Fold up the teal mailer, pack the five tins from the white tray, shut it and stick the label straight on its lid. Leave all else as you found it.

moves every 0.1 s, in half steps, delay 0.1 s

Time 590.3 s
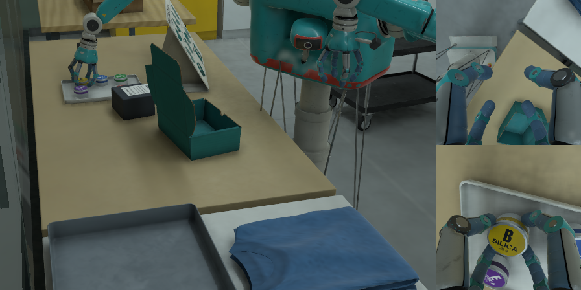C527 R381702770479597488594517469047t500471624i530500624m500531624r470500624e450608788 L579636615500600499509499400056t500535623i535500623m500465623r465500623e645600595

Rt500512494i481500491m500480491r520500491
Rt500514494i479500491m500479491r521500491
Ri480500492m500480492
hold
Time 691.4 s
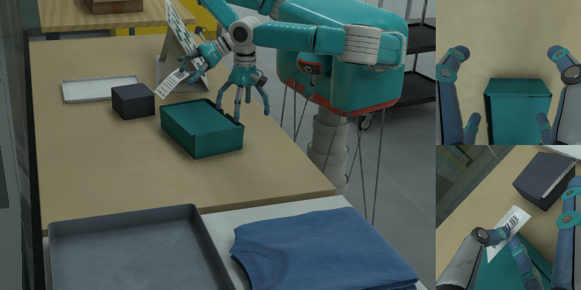C527 R478665698417553486550584521000t500494622i587500616m500505623r414500616e488609767 L520665630500600499473499404119t500566623i566500623m500434623r434500623e586609603

R568498418
R568498418
R569498416501498498500e562496413
R554498436e558484433
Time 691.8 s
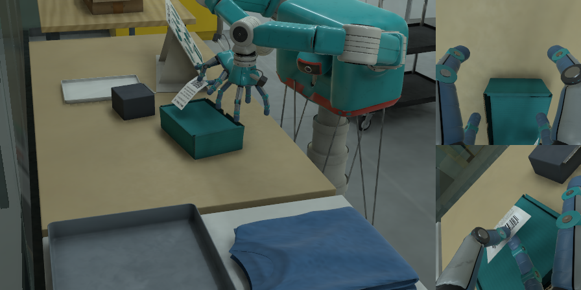C527 R492666680417554485551583522000t500494622i587500616m500505623r414500616e497612747 L520665630500600499473499404119t500566623i566500623m500434623r434500623e586609603

R527496470e530488469
R506498496498500499500e507496494
hold
R502496501
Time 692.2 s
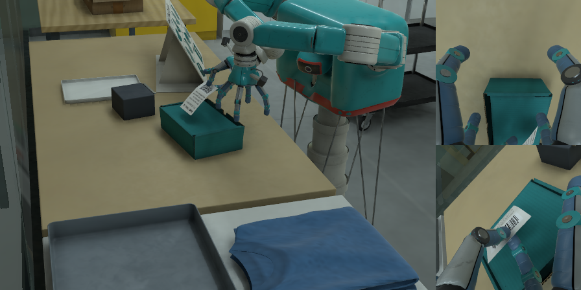C527 R497666674418555485551583522000t500494622i587500616m500505623r414500616e504610739 L520666630500600499473499404119t500566623i566500623m500434623r434500623e586609603

R496504498503498499500 L502494501t500492500i492500500m500509500r509500500
R481526499505498498500 Lt500488500i489500500m500513500r513500500
R477538497505498498500 L488500508506500502500t500489500i489500500m500513500r513500500
R491536501503498497500 L466506521514500508500t500493500i489500500m500513500r513500500
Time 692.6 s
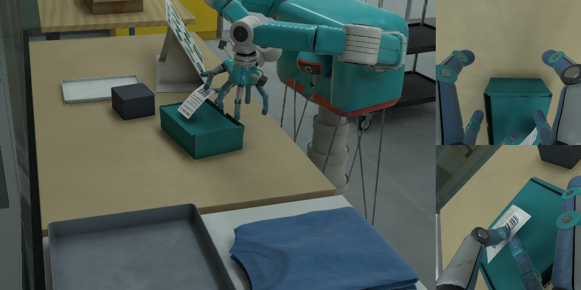C527 R495670674419556486552582525000t500494622i587500616m500505623r414500616e503611739 L519665630500600500473500404101t500557623i558500623m500443623r443500623e586609603

R505528504503498497500 L450508532521502513500t500496500i489500500m500513500r513500500
R512526507 L444508536522502515500t500496500i489500500m500513500r513500500
R512524507501500498500 L443510533522502515500t500494500i489500500m500512500r512500500
R512520507501500498500 L443510533522502515500t500492500i488500500m500512500r512500500
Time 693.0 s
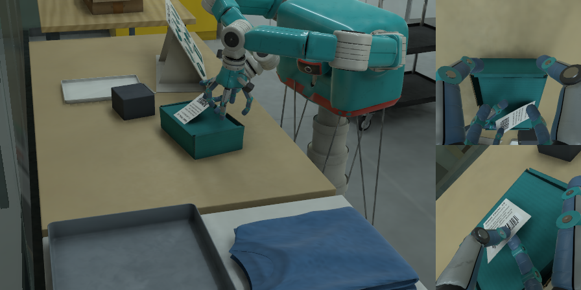C527 R496677674420558486553580527000t500494622i587500616m500505623r414500616e503615738 L508668637491599514472511405080t500551623i545500623m500458623r458500623e581613604

R512518507501500498500 L445510534522502515500t500491500i488500500m500512500r512500500
R514516508501500498500 L445510534522500515500t500491500i488500500m500512500r512500500
R512512507501500498500 L445508534522500515500t500488500i487500500m500512500r512500500
L445510534523502514500t500488500i487500500m500512500r512500500
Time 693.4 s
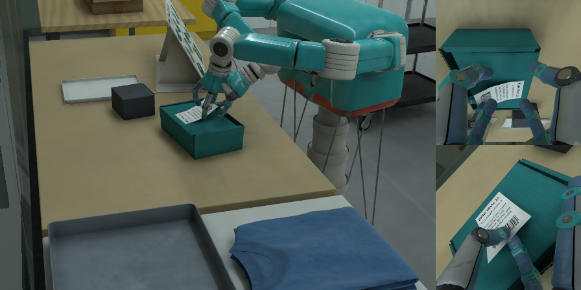C527 R498681676421559486554579527000t500494622i587500616m500505623r414500616e503618737 L495670644481593530469523408056t500540623i532500624m500471623r471500623e575620607

L457508526517502511500t500488500i487500500m500512500r512500500
L480502511509500506500t500487500i494500500m500505500r505500500
Lt500487500i493500500m500505500r505500500
Lt500492500i497500499m500502500r502500500
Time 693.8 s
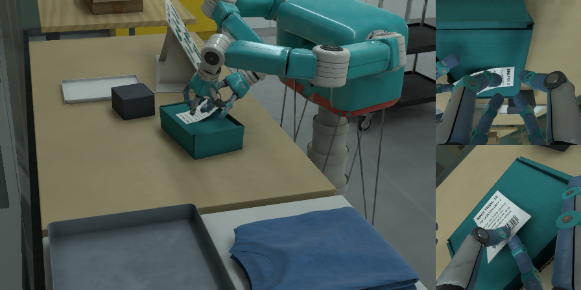C527 R498681676421560486555579528000t500494622i587500616m500505623r414500616e503619737 L488672648476589539467531411029t500524624i520500624m500482623r482500623e571625610

L502498501t500495497i487500495m500512495r512500495
Lt500496500i498500500m500501500r502500500
Lt500494498i492500497m500507497r507500497
Lt500488495i486500492m500513492r513500492
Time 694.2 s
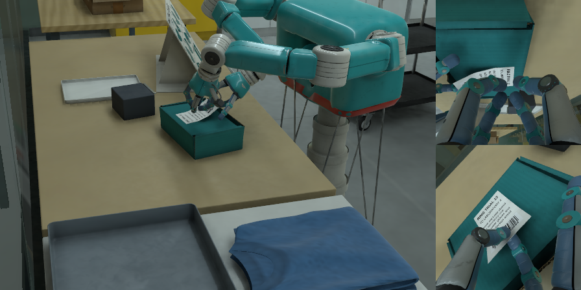C527 R498681676421560486555579527000t500494622i587500616m500505623r414500616e503619737 L488672648475589539467531411015t500517623i513500622m500488622r488500622e571625609

Lt500499500i500500499m500499500r499500500
L502498501t500503502i507500503m500493503r493500503
Lt500505503
hold
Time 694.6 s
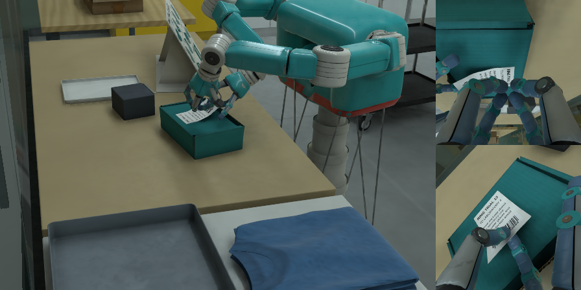C527 R498681676421560486555579527000t500494622i587500616m500505623r414500616e503619737 L488672648475589539467531411013t500514622i512500621m500488621r488500621e571625609

L499500508m500498501
L479516546r499500501
L462536582
L460542587
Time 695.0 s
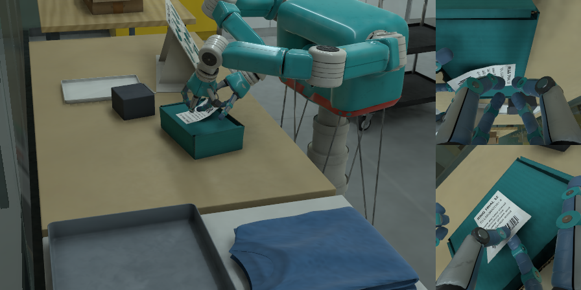C527 R498681676421559486555579528000t500494622i587500616m500505623r414500616e503619737 L485675655475589539467531411017t500515623i515500623m500485623r485500623e568626611

L468540569
L483534536
L497532514
L502530501
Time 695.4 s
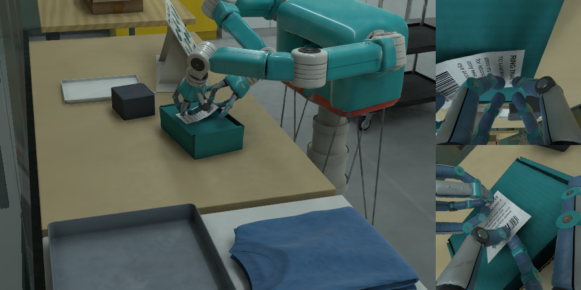C527 R498681676421560486555579527000t500494622i587500616m500505623r414500616e503619737 L479684666476589539467531411017t500515623i515500623m500485623r485500623e560631621

L502526501
L502520501
L504518502t500504502i503500502
Lt500506504i505500503
